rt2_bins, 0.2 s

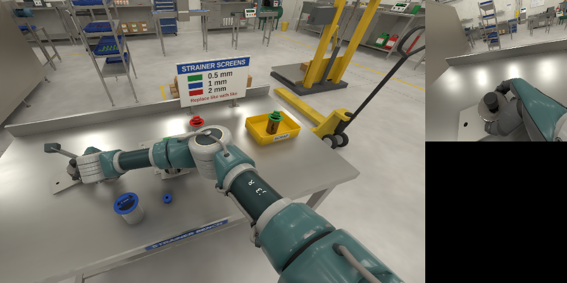R 650 295 32, 19 69 -69, 96 -27 0, 63, tips 13 7 125, 23 85 125, 5 86 125, -10 41 62, -21 39 56. Base. Camera 135 -25 518, 70 -23 -68, -31 -95 0

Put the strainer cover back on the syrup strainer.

0 126 122 146 127 127 126 126 128 128 128 128 128 129 128 128 128 128 128 127 128 128 127 128 128 128
